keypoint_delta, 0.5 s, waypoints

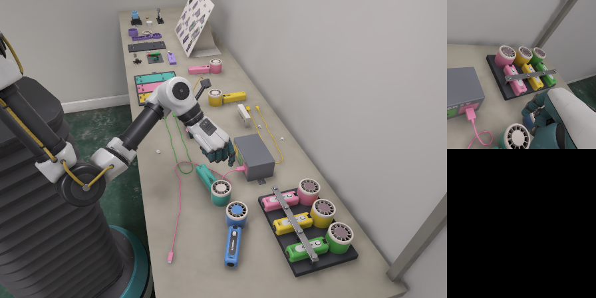R -8 592 642, 6 99 10, 83 1 -55, 49, tips 15 2 125, 15 90 125, 6 43 74, -10 41 66, -21 39 60. Base. Camera 729, 1 66 75, 100 -1 0

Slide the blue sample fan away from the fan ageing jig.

R500500501500500499500500499t500500500i500500500m500500500r500500500l500501500 B481467501
